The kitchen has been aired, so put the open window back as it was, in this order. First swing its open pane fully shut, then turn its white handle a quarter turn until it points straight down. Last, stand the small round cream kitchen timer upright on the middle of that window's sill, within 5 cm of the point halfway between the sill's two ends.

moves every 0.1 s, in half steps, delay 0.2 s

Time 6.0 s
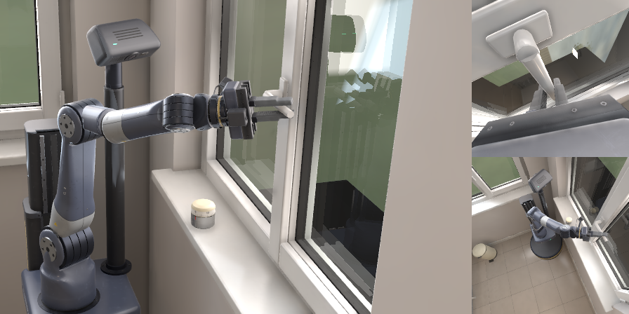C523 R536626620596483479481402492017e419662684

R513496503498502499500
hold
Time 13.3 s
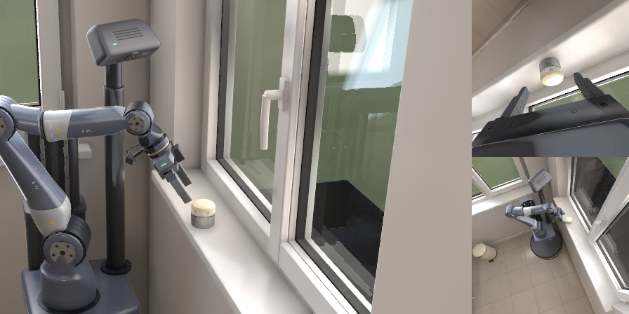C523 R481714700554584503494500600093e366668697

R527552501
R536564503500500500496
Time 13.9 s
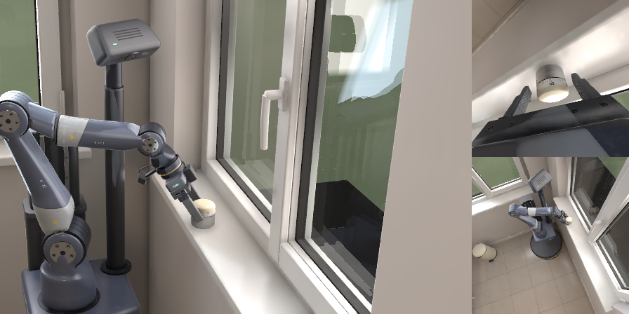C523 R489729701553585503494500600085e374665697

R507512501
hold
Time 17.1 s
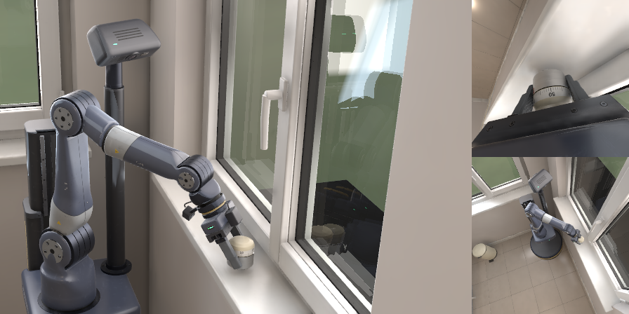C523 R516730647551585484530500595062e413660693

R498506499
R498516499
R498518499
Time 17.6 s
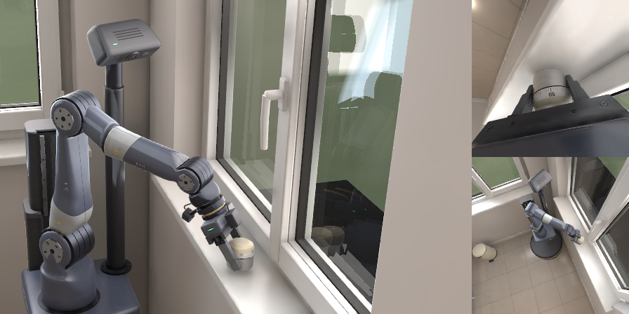C523 R516732647551584484530500595062e413661693

R497502500
hold
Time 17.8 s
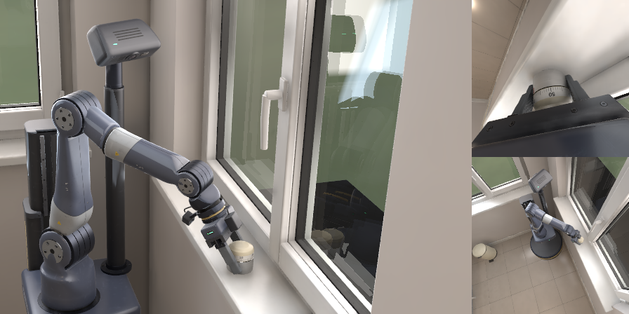C523 R516734647551584484530500595062e413661692

hold
R497498500500500500500
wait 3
R498498499500500500517
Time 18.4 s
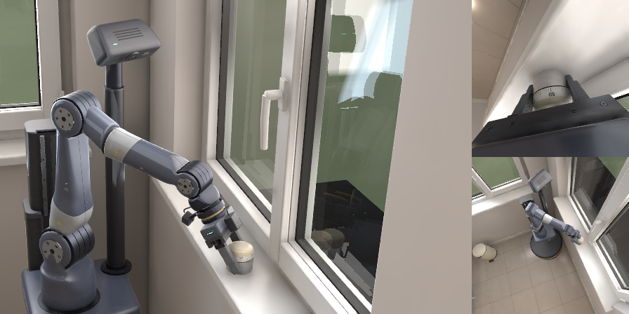C523 R516734647551584484530500595062e413661693

hold
hold
hold
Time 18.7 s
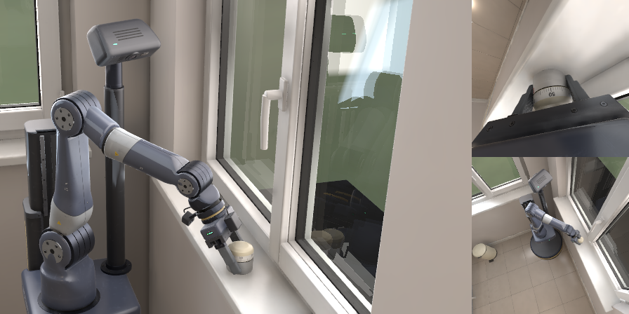C523 R516734647551584484530500595062e413661693

hold
hold
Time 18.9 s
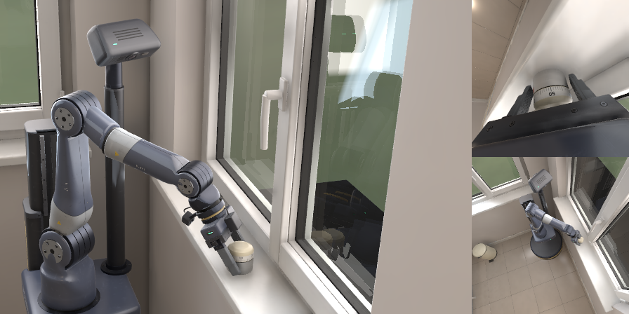C523 R516734647551584484530500595079e413661693

R496494502500500500510
R486482505
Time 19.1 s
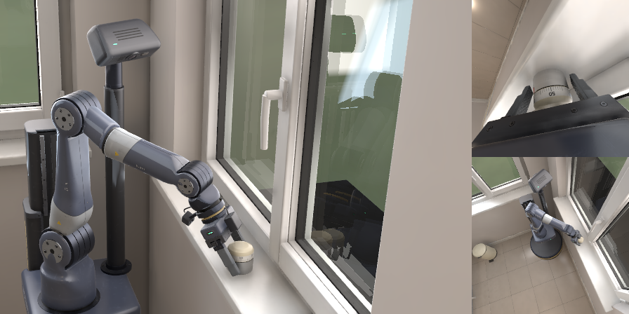C523 R516734647551584484530500595079e413661693

R474464508
R460440512
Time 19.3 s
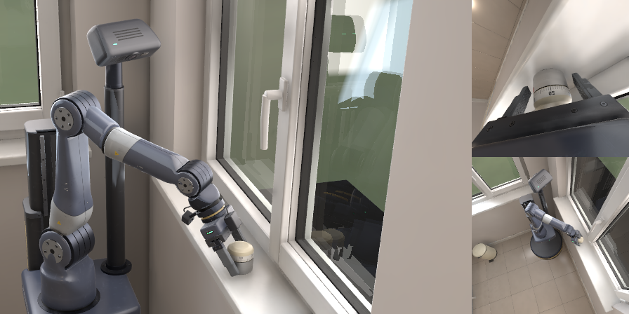C523 R515733648551584484530500595089e413661693

R452422516
R449418516
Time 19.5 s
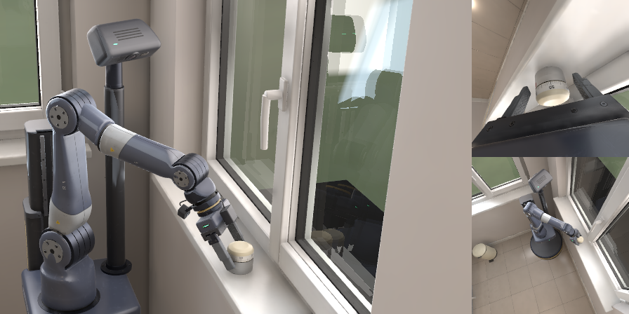C523 R512728648551584484530500595089e410660694

R455428513
R465448509
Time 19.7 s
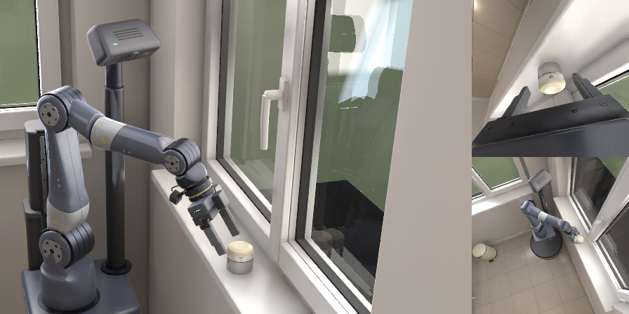C523 R507719650551584483530500595089e404660697

R478466506
R490484503
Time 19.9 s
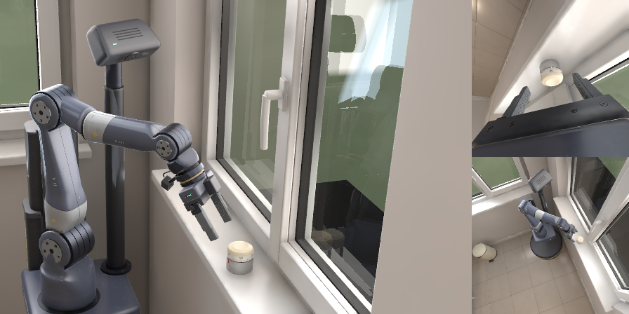C523 R502712652551584483530500595089e399660700

hold
hold
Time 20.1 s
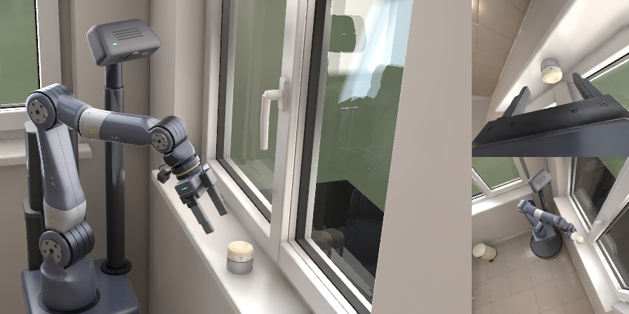C523 R500709652551584484530500595089e396660701

hold
hold
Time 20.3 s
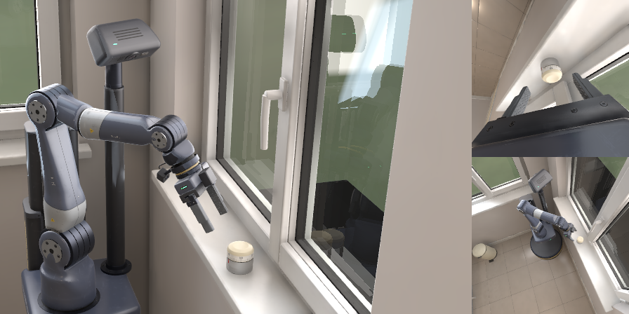C523 R500709652551584484530500595089e396660701

hold
hold
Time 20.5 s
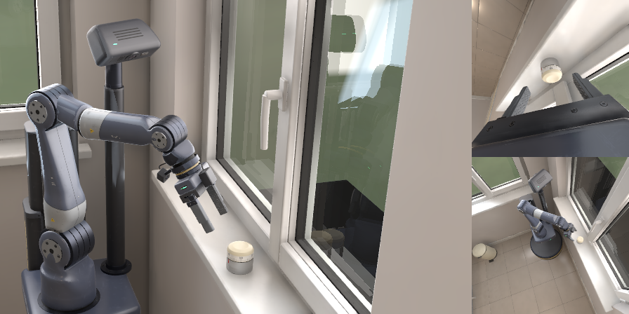C523 R501709652551584484530500595089e396660701

hold
hold
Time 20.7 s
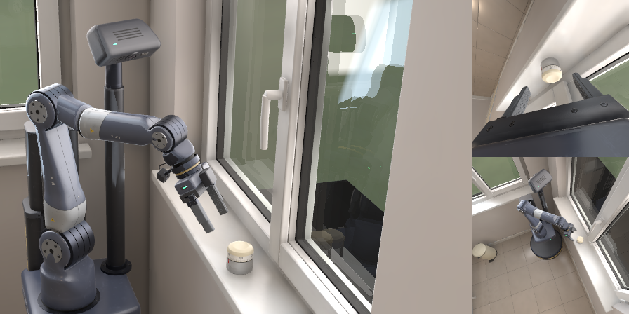C523 R501709652551584484530500595089e396660701

hold
hold
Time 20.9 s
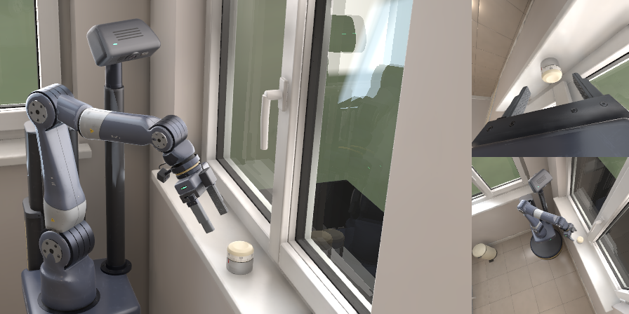C523 R501709652551584484530500595089e396660701

done
